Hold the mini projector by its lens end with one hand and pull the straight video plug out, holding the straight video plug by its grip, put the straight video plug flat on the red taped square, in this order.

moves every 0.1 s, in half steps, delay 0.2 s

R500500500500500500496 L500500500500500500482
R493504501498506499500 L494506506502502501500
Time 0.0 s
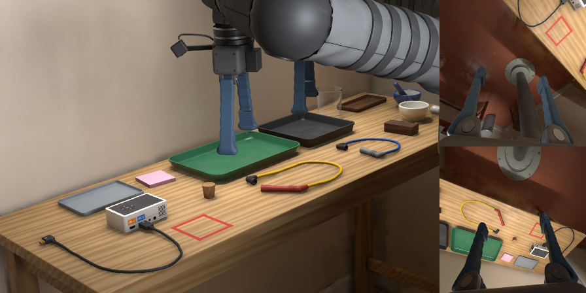C519 R541607630500600500473500404124e581558702 L504600550500600500527500596124e521535468

R479510500496514500492 L487516516503504504465
R456518501492528498500 L473534533504510509500
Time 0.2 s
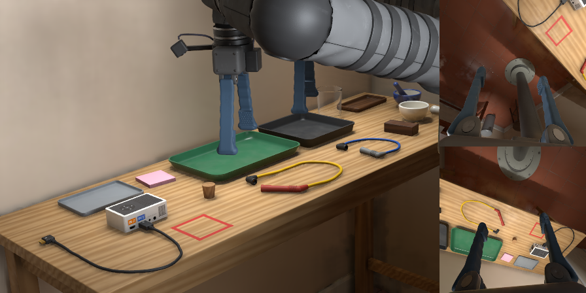C519 R541607630500600500472500404122e581558702 L504600550500600500527500596123e521536468

R436528502488542498495 L458550552507514513466
R412538503482558495500 L443568569511520517500
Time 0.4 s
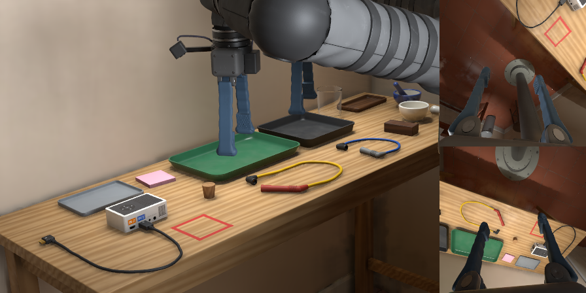C519 R538609630500600498466498406116e581560701 L502602552498600501530499596089e520536470

R396546503480570496496 L431580583514524521480
R384550504477578497500e478574477 L424588591515526522500
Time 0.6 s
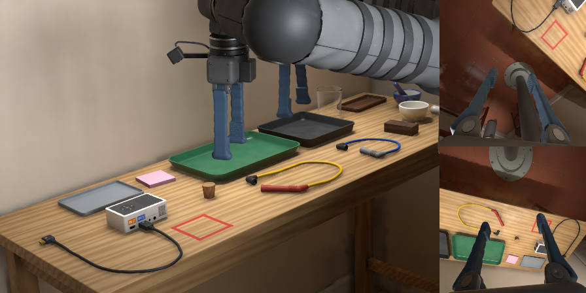C519 R532611630501600493452495413111e579564700 L498607558494600504535499594071e517539473

R380552504477580497496e477578472 L422592594515528524480
R377552505475582496500e477578467 L423592597516528525500
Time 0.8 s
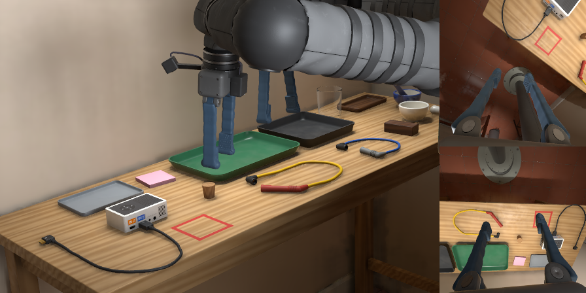C519 R520617630501599485429490430103e577569698 L489617567487599509543497590048e514542478

R375552505475582496500e477574463 L423592597516528525500
R375552505477584497500 L421592596518528526500
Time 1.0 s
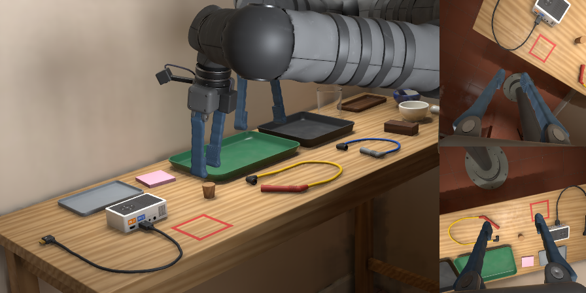C519 R509621630498597478414487450103e575576696 L483625575482597514551497586036e511547483

R375554505477584497500 L421592596518528526500
R373552504476584498500 L423590593516526525500
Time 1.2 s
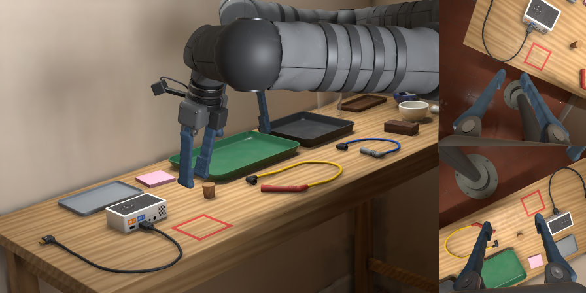C519 R501624631495596473407486467103e573581692 L478630581478596519556497583036e508552488

R373552504476584498500 L428586588516524525500
R375552505476584498500e472558437 L436578577514522521500
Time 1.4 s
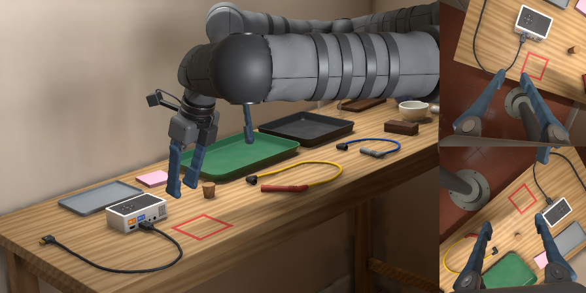C519 R491629631490594469401487492103e570586688 L471638589473593525563497578036e506558494

R376556506477584497500e470554429 L445568564513520518500
R384560506477580497500 L457554550510514515500
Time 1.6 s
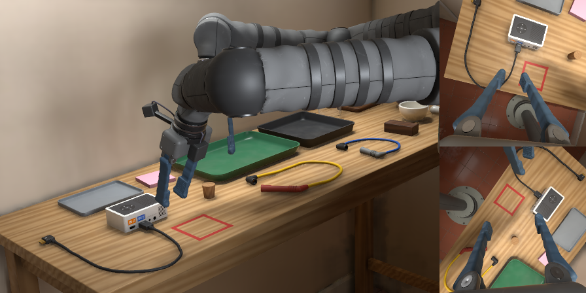C519 R480633632483592465402489517103e567591682 L466645596470590530568498573036e505564498

R393564504479576498500 L469540538506508510500
R411564505482568499500 L479526523503504506500
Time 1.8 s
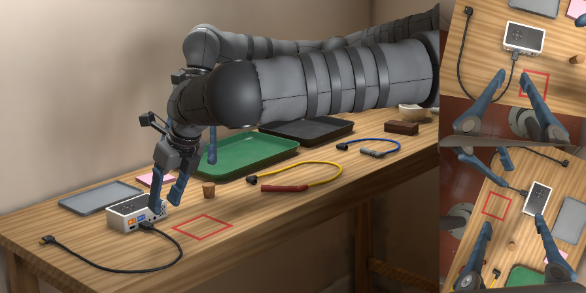C519 R470638632477590464409493540103e564595676 L462651601468588535572499570036e504568502

R430562503484558500500
R451554503490542502500e493522467 L495504504
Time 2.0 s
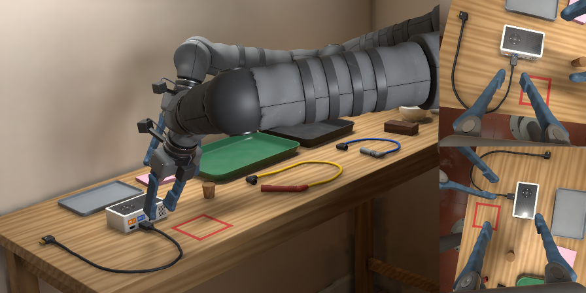C519 R462644632471588464419497558103e562598670 L460653603467587536573500569036e504570504

R465544502495526502500e493510478 L497500501
R478528502
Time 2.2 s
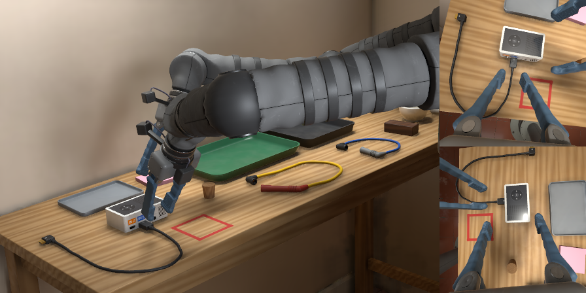C519 R457649633466587465428500569103e562600667 L459654604466587536573500568036e504571504

R488514501
L500500500
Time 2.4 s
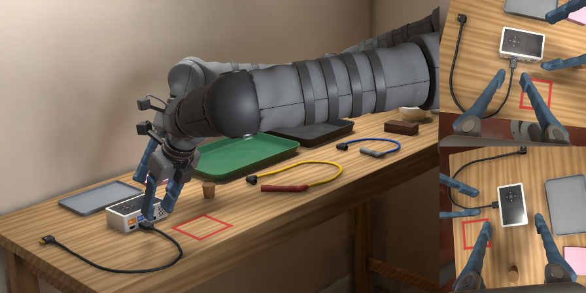C519 R455652633464587466431501573103e561600665 L459654604466587536573500568036e504571504

hold
hold
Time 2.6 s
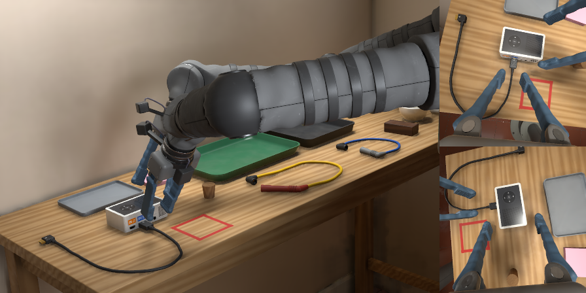C519 R454652633464587466432500573103e561600665 L459654604466587536573500568036e504571504

R494512494500500500497 L494508506
R488524489500500500493 L489516512
R489542487 L480528521
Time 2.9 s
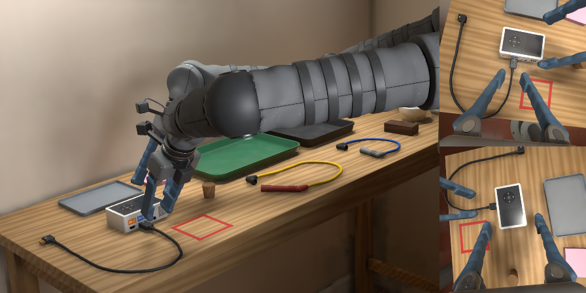C519 R454652633464587466432500573103e561600665 L459654604466587536573500568036e504571505

R493552492500500500490 L477536526
R497550496 L476540528
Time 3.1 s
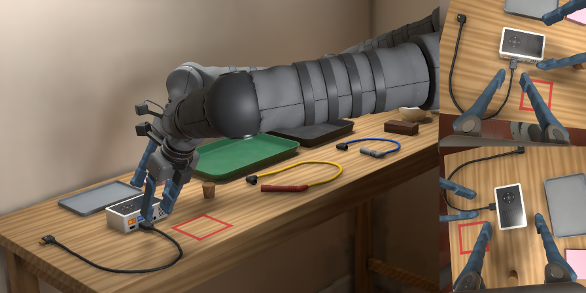C519 R453656631464587466432500573102e559600662 L457656606466587536573500568036e504573507

R498540499 L477540526
R498522499 L481532519
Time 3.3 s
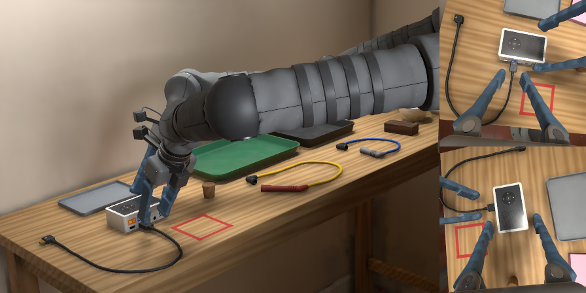C519 R453660631464587466432500573093e559601660 L456659607466587536573500568036e504575510

L487524516
hold
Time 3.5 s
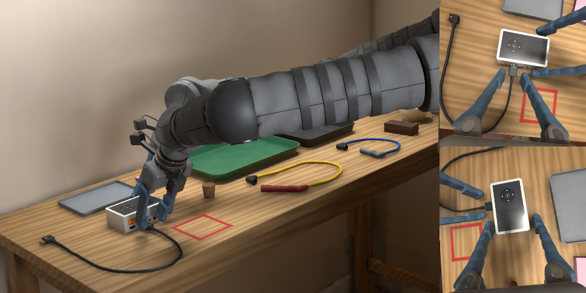C519 R452663631464587466432501573093e559602659 L454662610466587536573500568036e504577514

hold
L499502502
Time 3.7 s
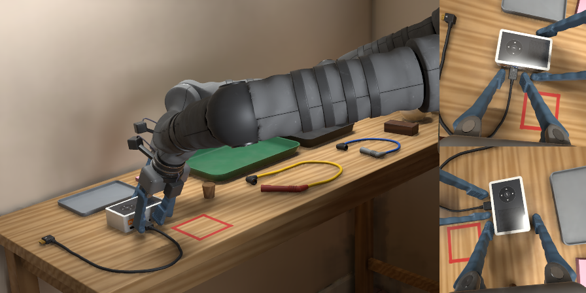C519 R452663631464587466432500573093e559602659 L452664611466587536573500568036e505578515

R500500500500500500460
R500500500500500500460
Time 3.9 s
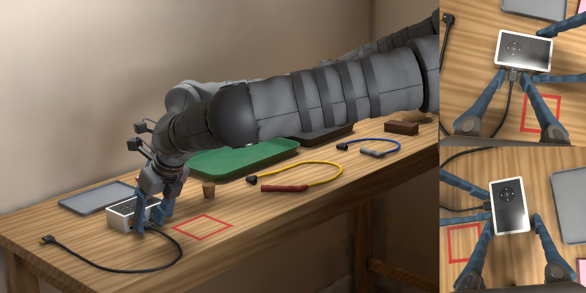C519 R452663631464587466432500573093e559602659 L452664611466587536573500568036e505578515

R500500500500500500460
hold
hold
